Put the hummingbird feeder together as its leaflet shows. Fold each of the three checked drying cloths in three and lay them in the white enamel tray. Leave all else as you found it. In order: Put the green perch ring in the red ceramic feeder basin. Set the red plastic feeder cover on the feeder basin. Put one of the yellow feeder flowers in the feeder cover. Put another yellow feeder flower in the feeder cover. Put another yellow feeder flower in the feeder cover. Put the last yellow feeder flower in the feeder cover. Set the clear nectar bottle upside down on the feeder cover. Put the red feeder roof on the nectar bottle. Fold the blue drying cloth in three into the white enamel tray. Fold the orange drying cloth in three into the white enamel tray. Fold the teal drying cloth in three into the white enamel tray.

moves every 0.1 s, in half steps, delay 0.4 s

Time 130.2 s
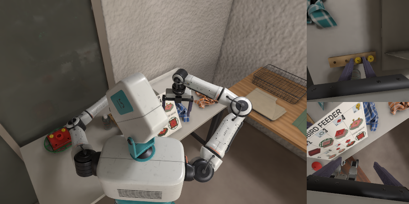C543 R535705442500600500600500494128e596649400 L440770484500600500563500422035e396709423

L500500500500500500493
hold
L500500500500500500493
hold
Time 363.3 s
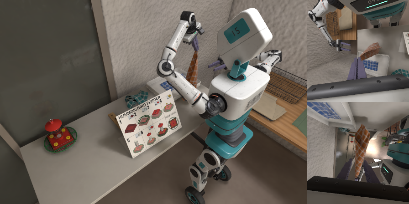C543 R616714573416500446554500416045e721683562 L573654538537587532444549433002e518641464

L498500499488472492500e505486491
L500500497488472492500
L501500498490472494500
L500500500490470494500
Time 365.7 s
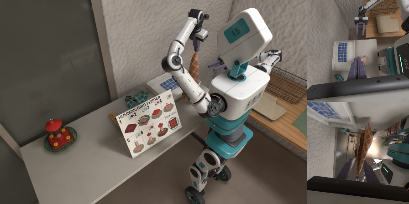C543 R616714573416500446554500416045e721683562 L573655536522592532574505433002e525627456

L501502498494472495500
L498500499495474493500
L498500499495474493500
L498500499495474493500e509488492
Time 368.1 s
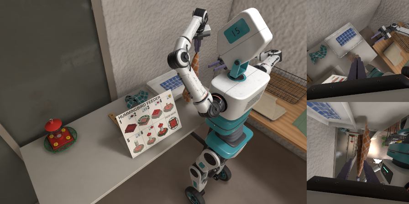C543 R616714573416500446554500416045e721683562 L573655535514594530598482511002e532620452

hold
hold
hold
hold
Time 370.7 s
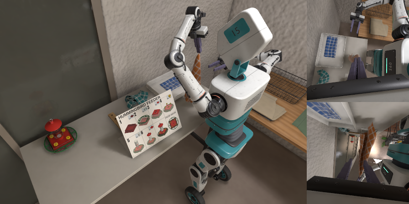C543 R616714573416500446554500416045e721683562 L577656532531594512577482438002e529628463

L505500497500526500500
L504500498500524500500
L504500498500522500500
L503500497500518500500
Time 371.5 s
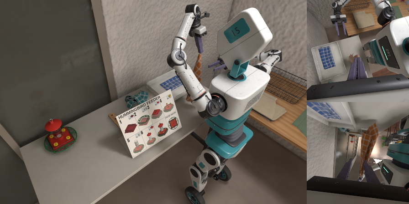C543 R616714573416500446554500416045e721683562 L579655531534594498545482413002e533631472

hold
hold
hold
hold
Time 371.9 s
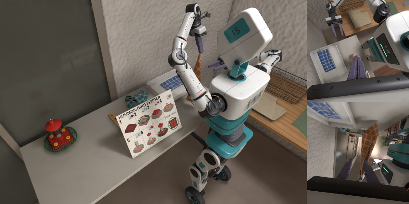C543 R616714573416500446554500416045e721683562 L579655531533594495537482409002e534632474

hold
hold
hold
hold
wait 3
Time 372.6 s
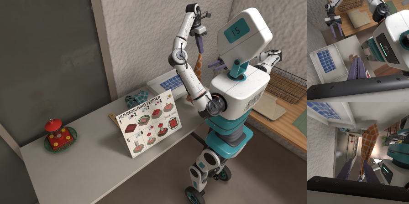C543 R616714573416500446554500416045e721683562 L579655531533594495536482408002e534632474

hold
hold
hold
hold
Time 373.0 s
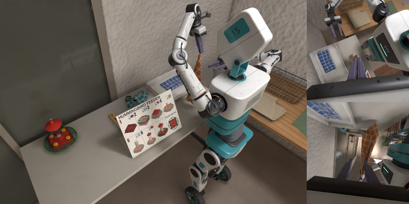C543 R616714573416500446554500416045e721683562 L579655531533594495536482408002e534632474

hold
hold
hold
hold
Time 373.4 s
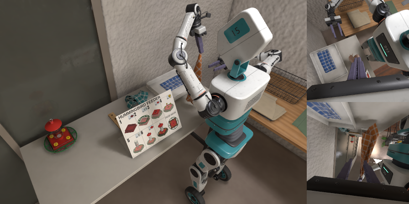C543 R616714573416500446554500416045e721683562 L579655531533594495536482408002e534632474

hold
hold
hold
hold
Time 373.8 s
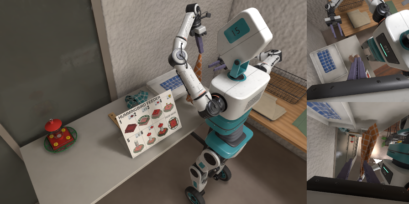C543 R616714573416500446554500416045e721683562 L579655531533594495536482408002e534632474

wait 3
Re498506499
Le505494497
Re498506499
Re497504500
Re497504500
Re497504500
Re497504500
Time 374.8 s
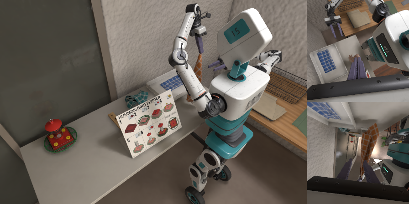C543 R616714573416500445555500416045e722683562 L579656531533594495536482408002e535632474

Re497504500
Re498506499
Re498506499
Re498506499
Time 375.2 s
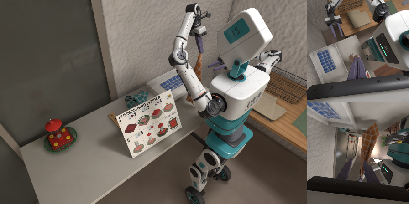C543 R616714573416500445555500416045e722683562 L579655531533594495536482408002e535631474

Re498506499
Re498506499
Re498506499
Re498506499
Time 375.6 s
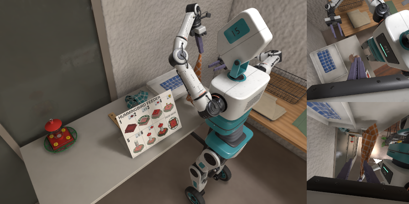C543 R616714573416500445555500416045e722683562 L579655531533594495536482408002e535631474

Re498506499
Re498506499
Re498506499
R498500499e497504500
Re497504500
R500500500500498500500e497502500
Re497502500
Re498502499
Re511542483 Le499500502
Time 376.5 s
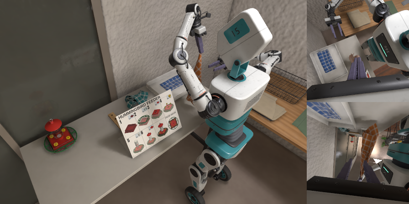C543 R615714573416500445555500416045e722684562 L579656531533594495536482408002e535631474

R500500497500502500480e516640450
R496504492500506500500e515688426
R501508493502516501500e529684410
R508512496503534503500
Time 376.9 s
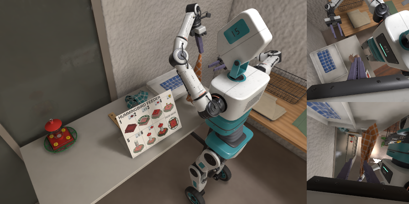C543 R615714573417500445555500417045e721684562 L579655531533594495536482408002e535631474

R514512499505548504500
R514514499509556502500
R511516496512562502500
R505514488513560500500
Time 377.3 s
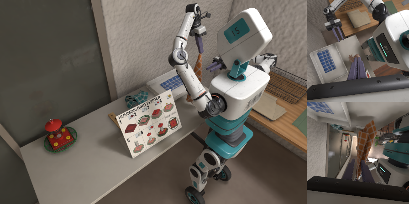C543 R608713565424500435565501424025e718692565 L579656531533594495536482408002e535631474

R497512479516554500500
R487508468513540500500
R477504462509522502500
R471504463506514502500
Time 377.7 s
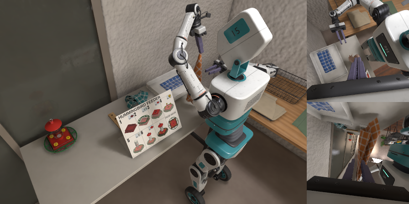C543 R605715560415498447553504415025e722708555 L579655531534594495536482408002e535631474

R473504461506514502500e509502477
R470502464506512502500e504500493
R464502472503510503500e494502510
R457500482502504501500e483502533 L499500502
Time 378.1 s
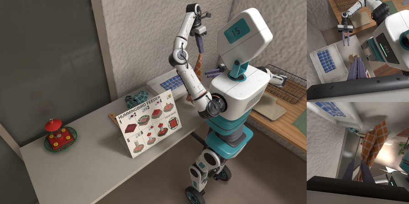C543 R601716553404501471529513405025e731715535 L579655531533594495536482408002e535631474

R456500487e477502546
R462502492e478500544
R473502495
R487502497
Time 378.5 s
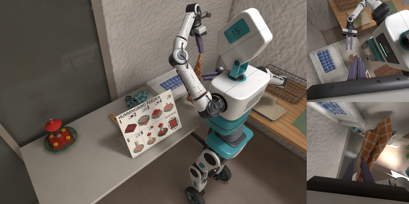C543 R594717546402500479521516403025e731716534 L579655531533594495536482408002e535631474

hold
hold
hold
hold
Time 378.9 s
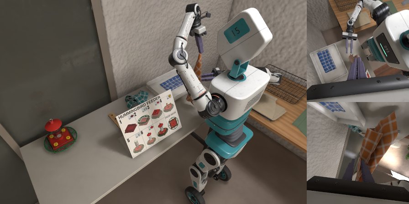C543 R587717544402500479521516404025e726717542 L579655531533594495536482408002e535631474

hold
hold
hold
hold
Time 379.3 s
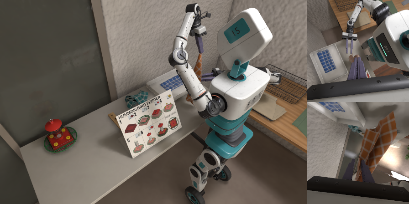C543 R587717544402500479521516404025e726717543 L579655531533594495536482408002e535631474

hold
hold
hold
hold
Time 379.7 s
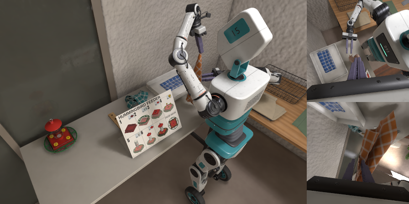C543 R587717544402500479521516404025e726717543 L579655531533594495536482408002e535631474

R492500504
R482500506
R479500503
R479500498
R478500495
R479500498
R481500497
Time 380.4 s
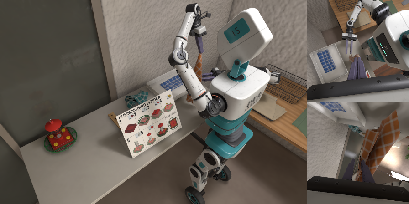C543 R585717544402500478521516404025e724717545 L579655531533594495536482408002e535631474

R483500496
R490500497
hold
hold
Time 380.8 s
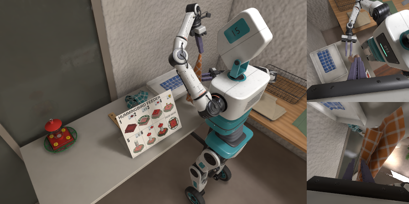C543 R580717544402500479521516404025e720718550 L579655531533594495536482408002e535631474

hold
hold
hold
hold
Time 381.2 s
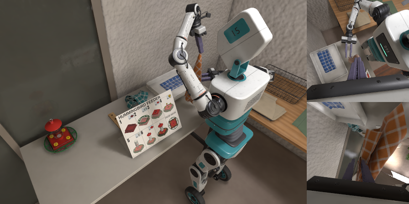C543 R577717543402500479521516404025e718718552 L579655531533594495536482408002e535631474

hold
hold
hold
hold
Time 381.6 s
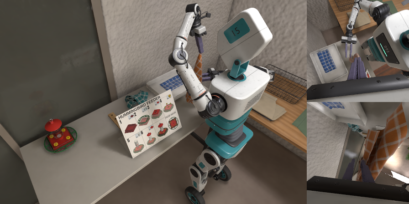C543 R578717543402500479521516404025e718718552 L579655531533594495536482408002e535631474

hold
hold
hold
hold
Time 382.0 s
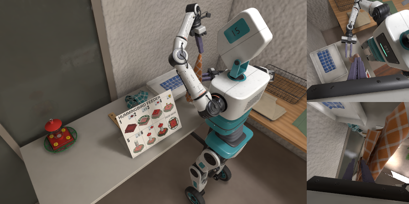C543 R578717543402500479521516404025e718718552 L579655531533594495536482408002e535631474

hold
hold
hold
hold
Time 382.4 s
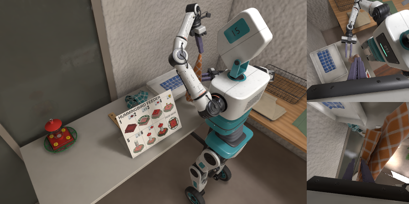C543 R578717543402500479521516404025e718718552 L579655531533594495536482408002e535631474

hold
hold
hold
hold
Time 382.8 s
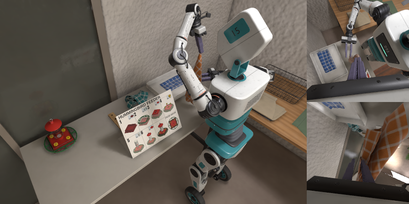C543 R578717543402500479521516404025e718718552 L579655531533594495536482408002e535631474

hold
hold
hold
hold
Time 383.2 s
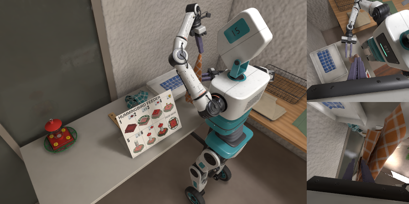C543 R578717543402500479521516404025e718718552 L579655531533594495536482408002e535631474

hold
hold
hold
hold
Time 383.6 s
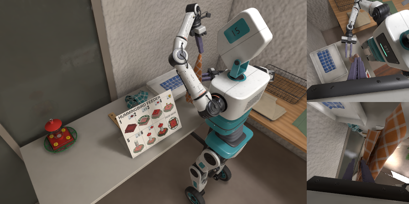C543 R578717543402500479521516404025e718718552 L579655531533594495536482408002e535631474

hold
hold
hold
hold
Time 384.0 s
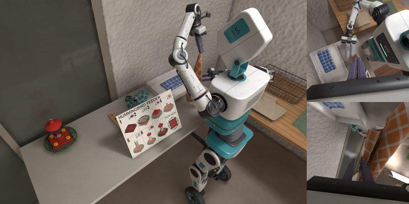C543 R578717543402500479521516404025e718718552 L579655531533594495536482408002e535631474

hold
hold
hold
hold
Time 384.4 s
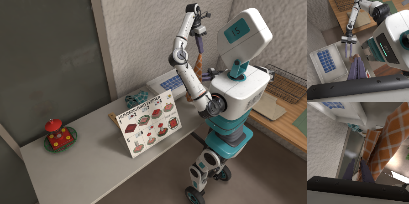C543 R578717543402500479521516404025e718718552 L579655531533594495536482408002e535631474

hold
hold
hold
hold
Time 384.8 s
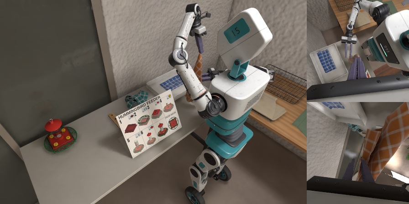C543 R578717543402500479521516404025e718718552 L579655531533594495536482408002e535631474

hold
hold
hold
hold
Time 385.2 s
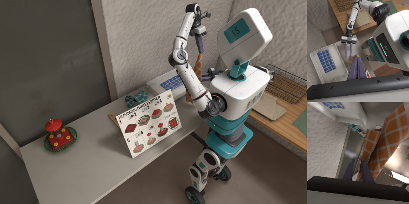C543 R578717543402500479521516404025e718718552 L579655531533594495536482408002e535631474

hold
hold
hold
hold
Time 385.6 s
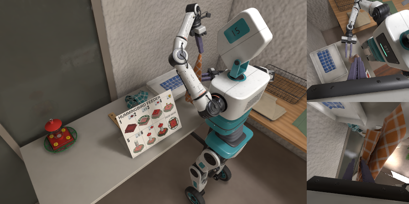C543 R578717543402500479521516404025e718718552 L579655531533594495536482408002e535631474

hold
R496500502500500500475
R493500502
R492500501
R491500498
R491498498
R493500499
hold
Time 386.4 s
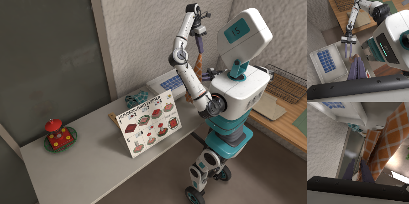C543 R577717544402500479521516404025e718718553 L579655531533594495536482408002e535631474

hold
hold
hold
hold
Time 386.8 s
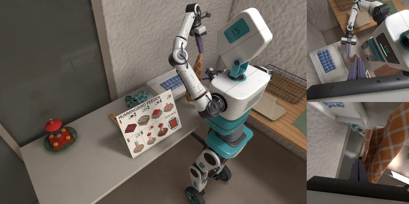C543 R575717543402500479521516404002e716718554 L579655531533594495536482408002e535631474

hold
hold
hold
hold
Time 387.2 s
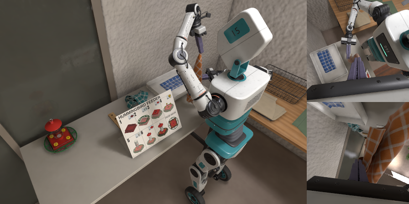C543 R575717543402500479521516404002e716718554 L579655531533594495536482408002e535631474

hold
hold
hold
hold
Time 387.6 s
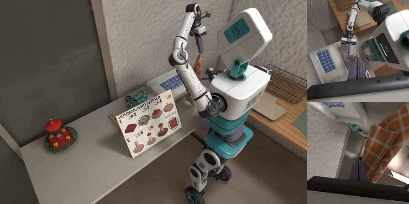C543 R575717543402500479521516404002e716718554 L579655531533594495536482408002e535631474

hold
hold
hold
hold
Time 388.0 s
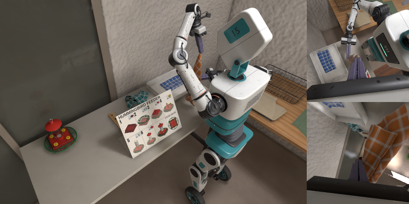C543 R575717543402500479521516404002e716718554 L579655531533594495536482408002e535631474

hold
hold
hold
hold
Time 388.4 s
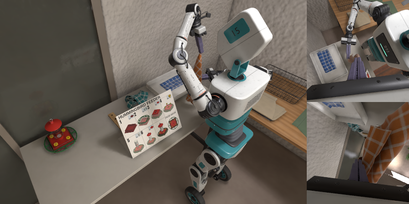C543 R575717543402500479521516404002e716718554 L579655531533594495536482408002e535631474

hold
hold
hold
hold
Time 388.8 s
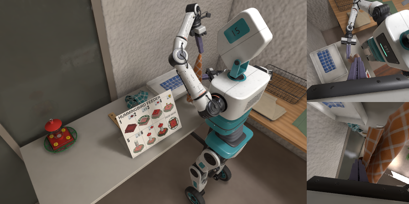C543 R575717543402500479521516404002e716718554 L579655531533594495536482408002e535631474

hold
R503496505501500498500 L497500503502500501500
R506492515504500495500 L492502506506498502500
R509490523506500492500 L491502508507498504500
